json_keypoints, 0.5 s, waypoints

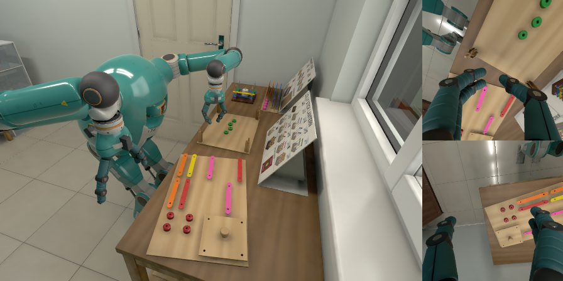R 365 -471 251, 0 0 -100, 0 100 0, 126, tips 0 -75 146, 12 74 147, -12 74 147. L 403 75 147, 0 0 -100, 85 53 0, 22, tips 0 20 145, 12 -19 146, -12 -19 147. Base. Camera 726 -784 666, -30 77 -57, 93 38 3
{"right": {"points": [365.4, -470.8, 371.1, 365.3, -544.0, 251.2, 365.5, -397.9, 251.0], "thumb": [0.0, -74.9, 145.6], "index": [11.5, 73.7, 146.7], "middle": [-11.5, 73.6, 146.7]}, "left": {"points": [402.6, 74.5, 266.8, 420.6, 86.2, 146.9, 385.0, 63.8, 146.7], "thumb": [0.0, 20.1, 145.2], "index": [11.5, -19.1, 146.4], "middle": [-11.5, -19.2, 146.5]}, "base": [0.0, 0.0, 0.000]}

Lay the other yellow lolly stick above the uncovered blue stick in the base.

{"right": {"points": [364.9, -470.1, 371.3, 364.9, -543.2, 251.4, 365.0, -397.1, 251.3]}, "left": {"points": [380.6, -30.4, 226.8, 400.9, -23.9, 106.9, 361.7, -38.1, 106.7], "index": [11.5, -18.6, 146.3], "middle": [-11.5, -19.3, 146.5]}, "base": [0.0, 0.2, 0.000]}
